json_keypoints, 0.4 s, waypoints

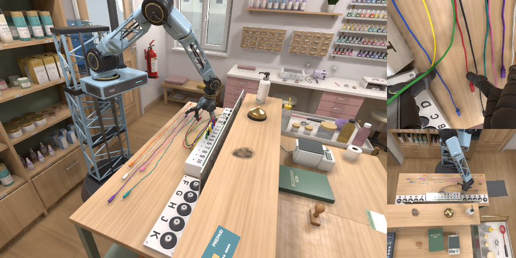R 596 284 30, -13 2 -99, -98 13 14, 71, tips 0 -49 173, 30 125 157, 0 45 176, -30 124 157. Camera 1168 -727 682, -46 72 -52, 83 56 4
{"arm": {"points": [612.0, 281.5, 148.8, 640.3, 278.1, 23.8, 551.3, 289.6, 36.1], "thumb": [0.0, -48.9, 173.3], "index": [30.3, 124.6, 156.9], "middle": [0.0, 45.0, 175.7], "ring": [-30.3, 124.3, 156.7]}}

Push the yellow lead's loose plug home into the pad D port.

{"arm": {"points": [588.6, 285.3, 146.6, 614.6, 282.2, 21.5, 528.3, 293.2, 34.2], "thumb": [0.0, -45.9, 173.3], "index": [30.3, 124.7, 157.0], "middle": [0.0, 44.9, 175.8], "ring": [-30.3, 124.5, 156.5]}}
